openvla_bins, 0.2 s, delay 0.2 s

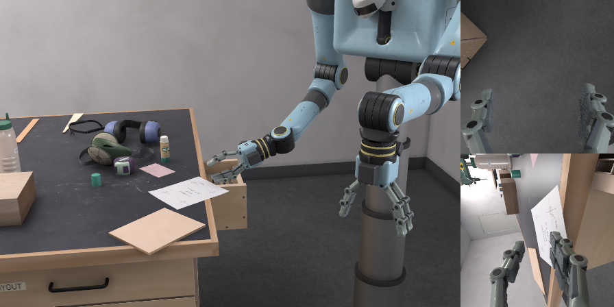R -50 52 1724, -90 40 -15, 32 87 38, 37. L 280 139 1148, 3 94 35, 78 20 -59, 104. Camera 685, -2 -94 -34

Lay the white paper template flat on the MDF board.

134 146 137 127 120 130 94 128 128 128 128 128 128 255
